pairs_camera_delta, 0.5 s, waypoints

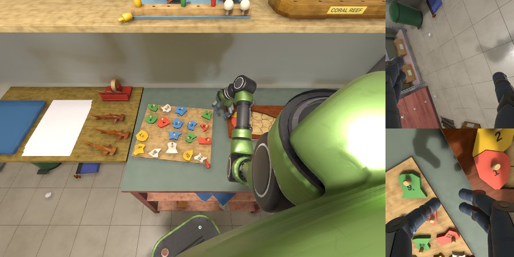R 157 -83 936, 0 55 83, 89 38 -26, 27, tips 0 -23 146, 12 22 147, -12 21 146. L -530 636 556, -43 9 90, 68 68 26, 126, tips 0 75 145, 12 -74 147, -12 -74 147. Base. Head -32 56. Camera 819, 0 -56 -83

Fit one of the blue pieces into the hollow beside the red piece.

R: position x=-210 y=+77 z=-39 rotation rx=-0.6 ry=-18.2 rz=-26.6 grip=+1 thumb thumb_x=+0 thumb_y=+0 thumb_z=+0 index index_x=+0 index_y=+1 index_z=+0 middle middle_x=+0 middle_y=-1 middle_z=+0 | L: position x=+0 y=+0 z=+0 rotation rx=+0.0 ry=+0.0 rz=+0.0
